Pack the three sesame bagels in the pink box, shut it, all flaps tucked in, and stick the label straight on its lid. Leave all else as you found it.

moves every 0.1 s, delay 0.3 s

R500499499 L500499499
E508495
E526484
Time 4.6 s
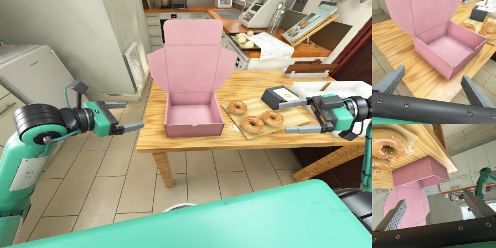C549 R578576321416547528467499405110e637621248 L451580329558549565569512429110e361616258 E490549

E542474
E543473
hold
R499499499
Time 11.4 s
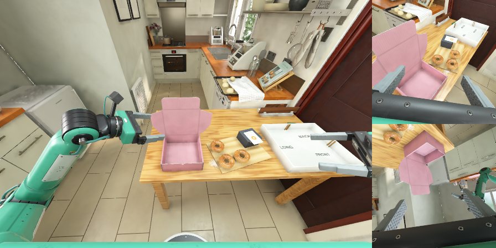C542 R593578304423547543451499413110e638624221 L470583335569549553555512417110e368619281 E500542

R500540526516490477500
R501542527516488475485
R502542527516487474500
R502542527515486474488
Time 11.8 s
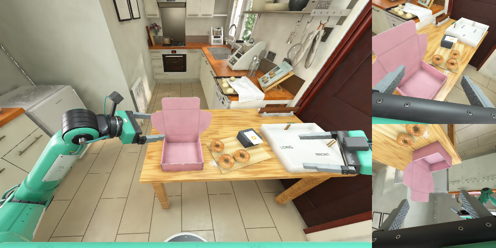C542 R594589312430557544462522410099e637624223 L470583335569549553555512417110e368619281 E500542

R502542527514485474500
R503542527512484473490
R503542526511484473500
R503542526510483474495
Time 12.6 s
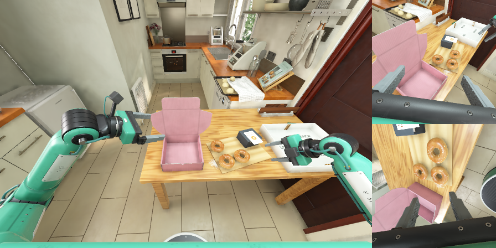C542 R596629337465582545540556428058e643618231 L470583335569549553555512418110e368619281 E500542

R504542525503479475500e495504529
R504541525501479475500e491508531
R504541524500479475500e488509531
R504541523499479475500e486511530
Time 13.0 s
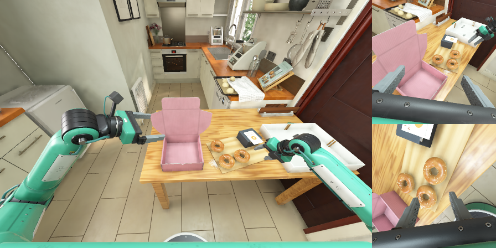C542 R598647348484589543577538449058e643616242 L470582335569549553555512418110e368618281 E500542

R503534519498482479500
R502524514498487485500
R502513508499493492500
R501505502500497497500
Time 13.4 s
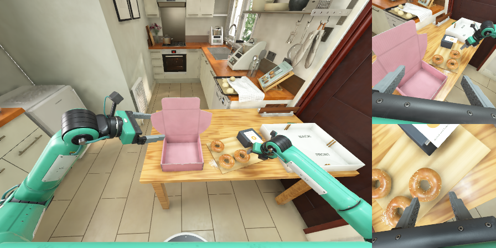C542 R599663357501592539595511472058e640619251 L470583335569549553555512418110e368618281 E500542

R500500499
hold
hold
hold
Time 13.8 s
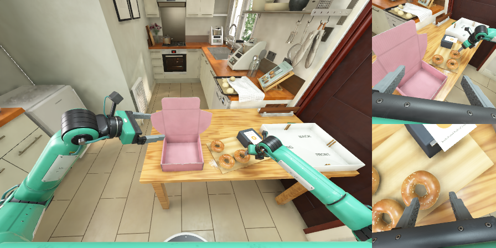C542 R600668360507592538598500481058e637621256 L470583335569549553555512417110e368619281 E500542

hold
R499498498
hold
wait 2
R500504502
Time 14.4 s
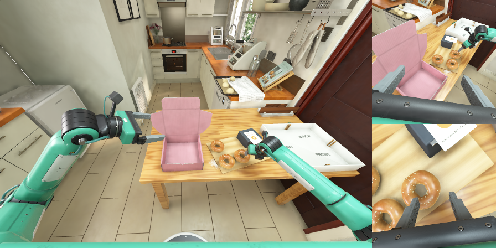C542 R600668360507592538598500481058e637621256 L470583335569549553555512417110e368619281 E500542

R500510504
R499518507
R500523510
R501524511
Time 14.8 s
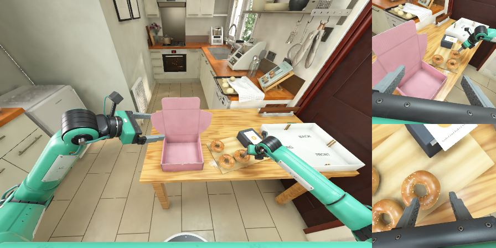C542 R600670361507592538598500481058e636622256 L470583335569549553555512417110e368619281 E500542

R501521509e488512506
R501516506
R500511504
R500504502
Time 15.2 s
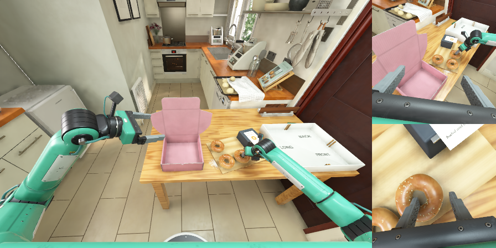C542 R600680366507592538598500481058e632625259 L470583335569549553555512417110e368619281 E500542

hold
R500499499
R500499499500500500464
hold
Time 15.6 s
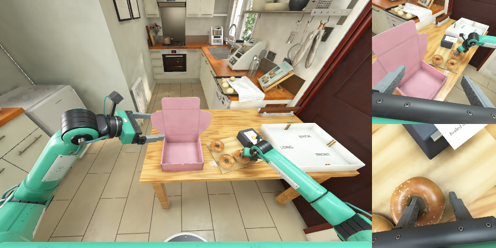C542 R600683367507592538598500481058e631627259 L470582335569549553555512417110e368618281 E500542

hold
hold
hold
hold
R498495499500499500500
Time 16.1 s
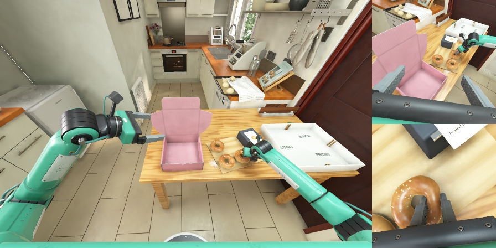C542 R600683367507592538598500481023e631627259 L470582335569549553555512417110e368618281 E500542

R494487500500498500500
R486476502500496500500
R476466503500494500500
R467462504500493500500e493499518
R459464505500492500500e487502522
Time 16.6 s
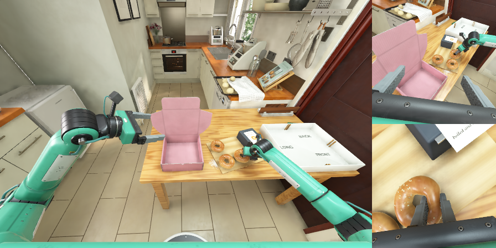C542 R599680367506592538599500483023e631626260 L470582335569549553555512417110e368618281 E500542

R454469507500492500500e482504526
R452472507500492500500e480503529
R450475507499492500500e477504530
R449478507500491500500e474504530
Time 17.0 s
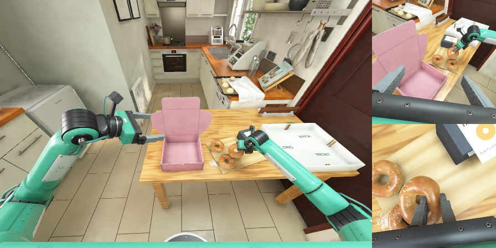C542 R582664370502592539600500495022e627626269 L470583335569549553555512418110e368619281 E500542

R448482508500492500500e472504530
R447485508500492501500e475497532
R447488508500492501500e477492533
R448492508501492500500e473495530
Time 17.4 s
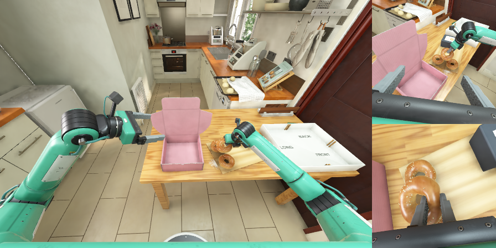C542 R560655373497592538600500507022e617627281 L470583335569549553555512418110e368619281 E500542

R446495508501492500500e466501527
R445497508500492501500e468495528
R446500508500492501500e471490528
R447502509501492500500e467492525
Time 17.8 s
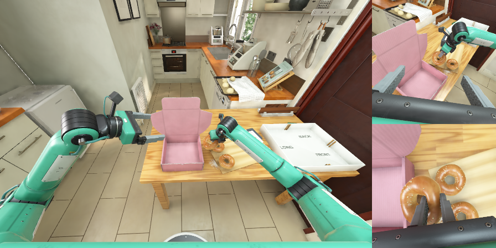C542 R538652377493592538598500519022e606626294 L470582334569549553555512418110e368618281 E500542

R447503509501491500500e466491525
R447502510501491501500e467487525
R448501511501492501500
R448500511502492501500
